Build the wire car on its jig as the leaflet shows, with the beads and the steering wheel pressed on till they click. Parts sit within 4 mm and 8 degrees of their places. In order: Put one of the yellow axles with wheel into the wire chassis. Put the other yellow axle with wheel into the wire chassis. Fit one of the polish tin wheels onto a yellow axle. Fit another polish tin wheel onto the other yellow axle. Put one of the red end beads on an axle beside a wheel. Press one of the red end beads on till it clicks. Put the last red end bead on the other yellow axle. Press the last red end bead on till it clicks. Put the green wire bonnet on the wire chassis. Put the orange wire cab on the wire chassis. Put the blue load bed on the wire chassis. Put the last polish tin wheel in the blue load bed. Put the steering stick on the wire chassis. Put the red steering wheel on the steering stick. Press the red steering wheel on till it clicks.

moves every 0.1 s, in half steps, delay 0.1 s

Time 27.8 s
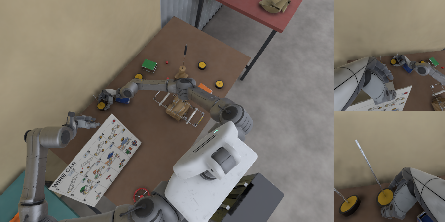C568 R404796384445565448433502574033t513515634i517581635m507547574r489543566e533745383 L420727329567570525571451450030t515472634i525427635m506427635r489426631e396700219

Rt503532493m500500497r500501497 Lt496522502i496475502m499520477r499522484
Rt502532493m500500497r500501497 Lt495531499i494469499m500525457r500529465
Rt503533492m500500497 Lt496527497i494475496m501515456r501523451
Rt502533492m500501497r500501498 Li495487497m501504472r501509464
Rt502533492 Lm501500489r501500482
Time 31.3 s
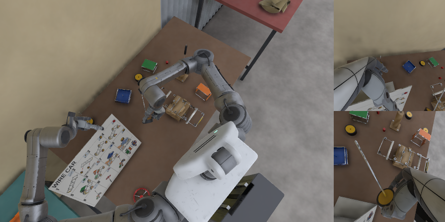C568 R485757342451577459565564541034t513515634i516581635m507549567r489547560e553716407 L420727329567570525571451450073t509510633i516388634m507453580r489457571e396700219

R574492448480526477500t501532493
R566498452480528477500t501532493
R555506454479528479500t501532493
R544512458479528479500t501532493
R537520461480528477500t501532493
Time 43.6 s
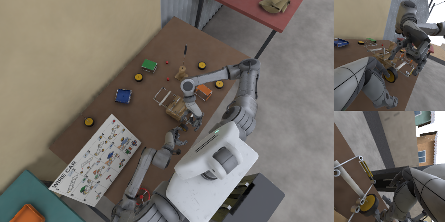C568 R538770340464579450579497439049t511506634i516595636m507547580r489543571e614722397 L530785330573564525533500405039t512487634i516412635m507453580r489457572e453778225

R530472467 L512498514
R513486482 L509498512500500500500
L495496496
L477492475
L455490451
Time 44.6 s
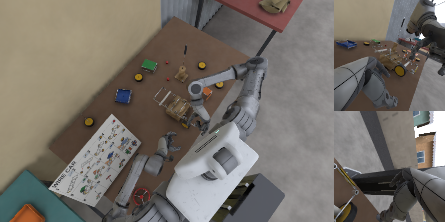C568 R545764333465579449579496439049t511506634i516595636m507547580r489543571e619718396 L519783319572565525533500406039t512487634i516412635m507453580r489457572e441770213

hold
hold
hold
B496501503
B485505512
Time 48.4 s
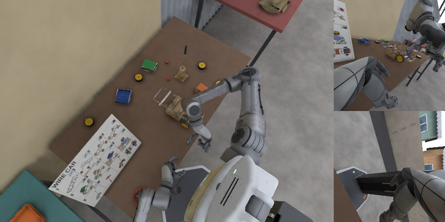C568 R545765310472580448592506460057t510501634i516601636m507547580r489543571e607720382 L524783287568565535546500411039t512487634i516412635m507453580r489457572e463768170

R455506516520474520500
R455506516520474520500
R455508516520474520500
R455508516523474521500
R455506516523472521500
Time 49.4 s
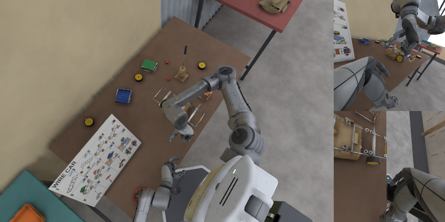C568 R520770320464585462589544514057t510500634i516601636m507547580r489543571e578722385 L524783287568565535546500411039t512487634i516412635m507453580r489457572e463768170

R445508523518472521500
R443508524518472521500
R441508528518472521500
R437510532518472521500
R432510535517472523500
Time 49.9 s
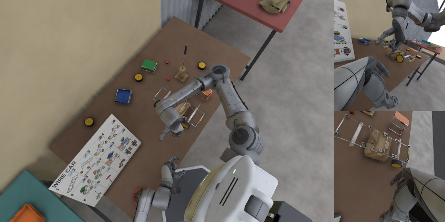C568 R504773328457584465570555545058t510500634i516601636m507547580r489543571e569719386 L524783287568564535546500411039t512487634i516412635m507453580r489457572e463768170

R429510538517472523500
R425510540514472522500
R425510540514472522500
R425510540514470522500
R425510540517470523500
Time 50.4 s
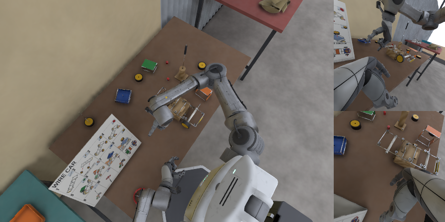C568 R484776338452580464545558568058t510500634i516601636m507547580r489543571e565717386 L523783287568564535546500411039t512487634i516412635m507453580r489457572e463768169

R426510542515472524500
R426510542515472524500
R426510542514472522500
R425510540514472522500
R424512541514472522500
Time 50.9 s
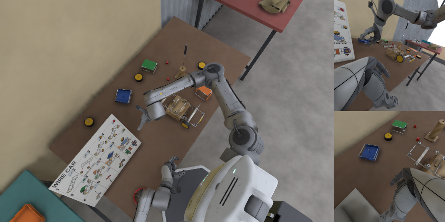C568 R464779348447575460514554583058t510500634i516601636m507547580r489543571e562717385 L524783287568565535546500411039t512487634i516412635m507453580r489457572e463768169

R424510541515470524500
R425510543515470524500
R425510543515472524500
R424510541515472524500
R425510540514472522500
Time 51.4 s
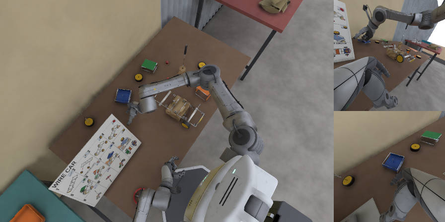C568 R446782358446571455485544588058t510500634i516601636m507547580r489543571e558719384 L524783287568565535546500411039t512487634i516412635m507453580r489457572e463768169

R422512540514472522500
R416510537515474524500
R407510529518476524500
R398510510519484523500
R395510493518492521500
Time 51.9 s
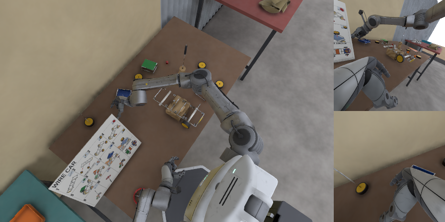C568 R422785367445567451454525585058t510500634i516601636m507547580r489543571e543723377 L524783287568565535546500411039t512487634i516412635m507453580r489457572e463768169

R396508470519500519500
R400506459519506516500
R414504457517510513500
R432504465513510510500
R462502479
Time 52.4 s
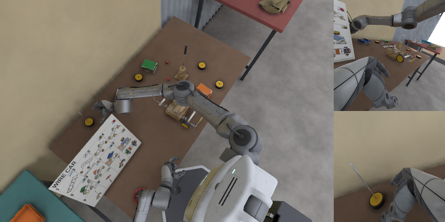C568 R397787360436566461452506588058t510500634i516601636m507547580r489543571e523728362 L523783287568564535546500411039t512487634i516412635m507453580r489457572e463768169

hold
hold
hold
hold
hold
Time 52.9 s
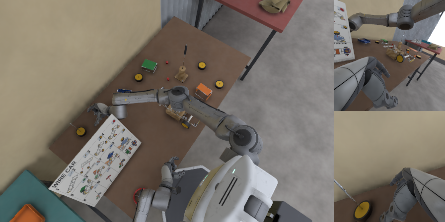C568 R394788358434566463454503589058t510500634i516601636m507547580r489543571e522729360 L523783287568564535546500411039t512487634i516412635m507453580r489457572e463768169

R502498499
R504486509
R510462527
R518438549500502500500
R526424563
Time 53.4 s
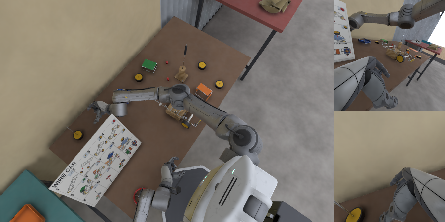C568 R395781364434566464455503589058t510500634i516601636m507547580r489543571e524725364 L523783287568564535546500411039t512487634i516412635m507453580r489457572e463768169

R538420569500502500500
R554424570500504500500
R569432566500506500500
R579442563500508500500
R584446560498508501500
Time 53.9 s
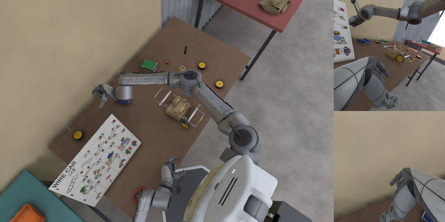C568 R407765380432566467458503591058t510500634i516601636m507547580r489543571e535716376 L523783287568564535546500411039t512487634i516412635m507453580r489457572e463768169

R584446560498508501500
R585446561500508500500
R585446561500510500500
R586448559499510498500
R586448559499508498500
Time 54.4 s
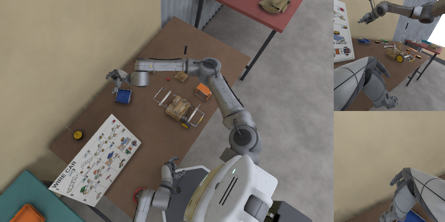C568 R428751396429565473467502594058t510500634i516601636m507547580r489543571e556708387 L524783287568564535546500411039t512487634i516412635m507453580r489457572e463768169

R584446560500508500500
R585446561500508500500
R584446560500508500500
R584446560500508500500
R578448555498508501500
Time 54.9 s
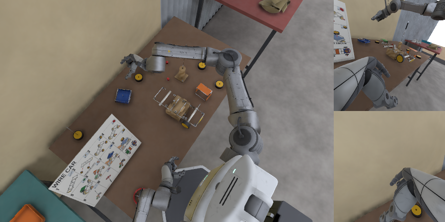C568 R451736414427565479475502597058t510500634i516601636m507547580r489543571e581695391 L524783287568564535546500411039t512487634i516412635m507453580r489457572e463768169

R568454549500508500500
R549468533500506500500
R523484515
hold
hold
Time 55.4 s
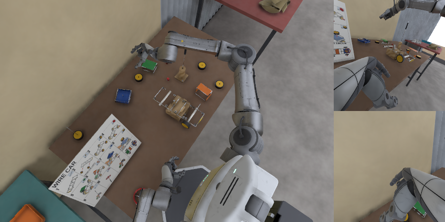C568 R461730422426565482479503598058t510500634i516601636m507547580r489543571e589690391 L524783287568564535546500411039t512487634i516412635m507453580r489457572e463768169

R500498497
B499500503
B497501512
B494501526
B491502541
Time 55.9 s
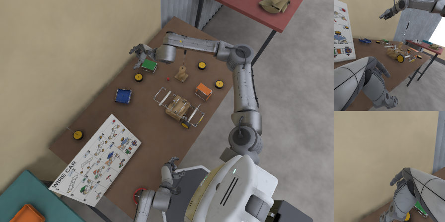C568 R456730418427565480475503597058t510500634i516601636m507547580r489543571e585690391 L523783285567565537549500413039t512487634i516412635m507453580r489457572e466768165

B489502555
B487503565
B485503572
B483503576
R503496497 B483503578
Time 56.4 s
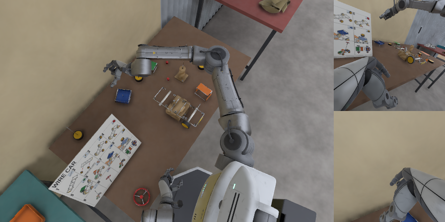C568 R422730383434565463454503589058t510500634i516601636m507547580r489543571e554690387 L517783269557564551568500426039t512487634i516412635m507453580r489457572e490768140

B484503574
B486503568
B488502558
B490502547
B493501532
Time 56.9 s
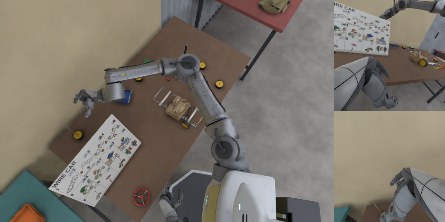C568 R397730343443565450435503576058t510500634i516601636m507547580r489543571e525690376 L516783253544564563582500443039t512487634i516412635m507453580r489457572e518768121

B496501517
hold
hold
hold
hold
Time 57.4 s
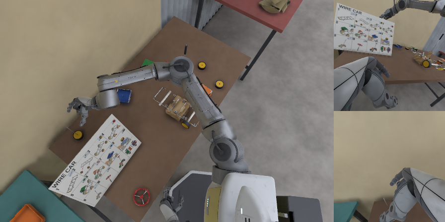C568 R395730337445565448433503574058t510500634i516601636m507547580r489543571e521690374 L516783251542565564584500446039t512487634i516412635m507453580r489457572e522768119

hold
hold
Re496528496
Re498550496
Re502562496
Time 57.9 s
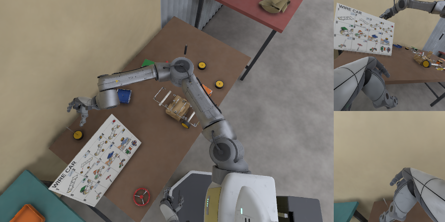C568 R395730337445565448433503574058t510500634i516601636m507547580r489543571e522694374 L516783251542565564584500446039t512487634i516412635m507453580r489457572e522768119

Re497560492
R502498496e495564489
Re496566486
Re497550488
hold
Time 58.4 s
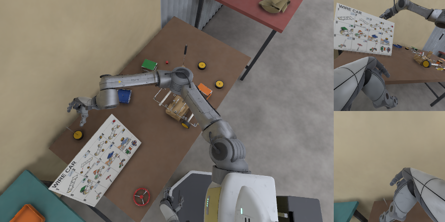C568 R395730337445565448433503574058t510500634i516601636m507547580r489543571e522706373 L516783251542565564584500446039t512487634i516412635m507453580r489457572e522768119

hold
hold
R486512498502488500500
R470530499506476497500
R464552504508468497500
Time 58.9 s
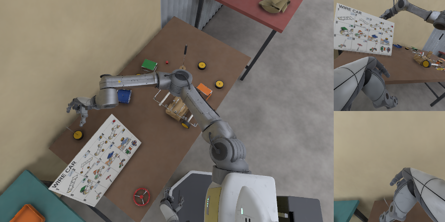C568 R392733337450567445427502569058t510500634i516601636m507547580r489543571e519711370 L516783251542565564584500446039t512487634i516412635m507453580r489457572e522768119

R475568511508466499500
R503584522506470501500
R530592531504476502500
R536598532502486500500
R523602527502494500500
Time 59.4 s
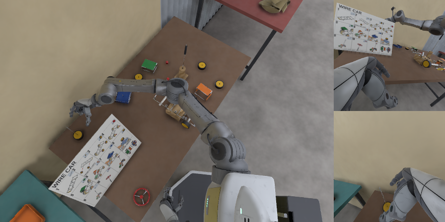C568 R394754343465570438413500550058t510500634i516601636m507547580r489543571e520724366 L516783251542565564584500446039t512487634i516412635m507453580r489457572e522768119

R493604511500508498500
R468602498496522498500
R450592482494532501500
R444584470492536503500e452534447
R448566466494534505500
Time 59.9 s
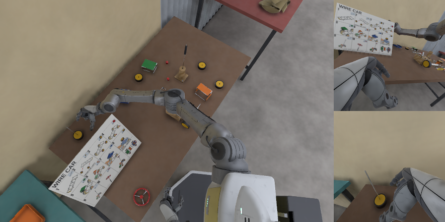C568 R387778343457569441421503561058t510500634i516601636m507547580r489543571e516733359 L516783251542565564584500446039t512487634i516412635m507453580r489457572e522768119

R456550469497528506500
R474524481498518504500
hold
hold
R502496498
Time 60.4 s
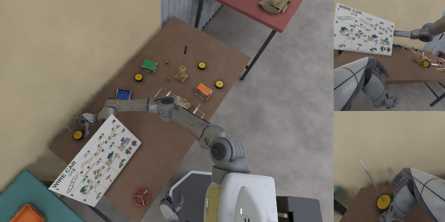C568 R379787339446565447432503573058t510500634i516601636m507547580r489543571e509737351 L516783251542564564584500446039t512487634i516412635m507453580r489457572e522768119

hold
hold
R502496496
R502496496
R502496496
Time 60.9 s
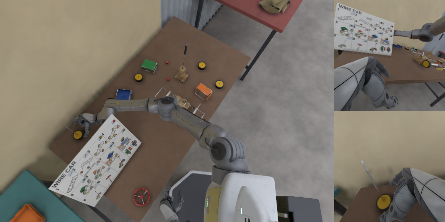C568 R379787338446565447432503573058t510500634i516601636m507547580r489543571e508737351 L516783251542565564584500446039t512487634i516412635m507453580r489457572e522768119

hold
hold
R493518489t501504500i500498500
R482540480t501506500i500496500
R477548476
R482536480t501506501i500496500
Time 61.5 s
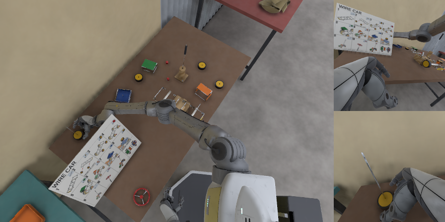C568 R376793336446566447432503573052t511505634i516598636m507547580r489543571e506739347 L516783251542565564584500446039t512487634i516412635m507453580r489457572e522768119

R490518487t501505501i500496500
Rt501504500i500496500
Ri500496500
Rt500502500i500496500
Rt501503500i500496500
Ri500496500
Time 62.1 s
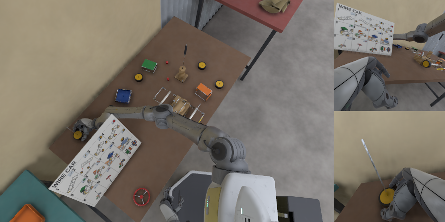C568 R374796334446565447432503573041t512511634i516591636m507547580r489543571e502741342 L516783251542564564584500446039t512487634i516412635m507453580r489457572e522768119

Ri500496500
Rt500502500i500496500
Rt500502500i500495500
Rt500502500i500495500
Rt500503500i501495500
Rt501516498i502484497m500500498r500500498
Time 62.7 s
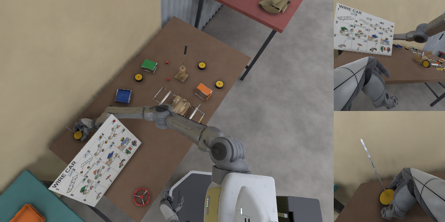C568 R374796334446565447432503573036t512514634i516585636m507547580r489543571e502741342 L516783251542564564584500446039t512487634i516412635m507453580r489457572e522768119

Rt502528495i503473494m500500496r500500497
Rt502531493i503471492r500500497
R504494498t503533493i503469492m500500497r500500497
Rt503533493m500500497r500500497
Rt503533492m500500497r500500497
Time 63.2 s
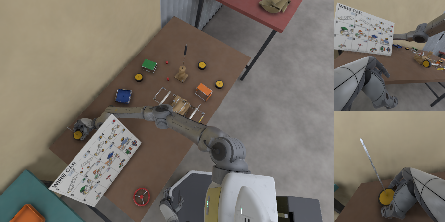C568 R374796334446565447432503573033t513515634i517583635m507547575r489543567e502741342 L516783251542564564584500446039t512487634i516412635m507453580r489457572e522768119

Rt503533492m500500497r500501497
R504482498500500498500t503533492m500500497r500501497 L500498482
R506456499499502494500t503532492i503468491m500500497r500501497 L497498454
R510436503496500486500t503532492m500500497 L493500424
R517434506493498473500t503532492m500501498r500501498 L491500404
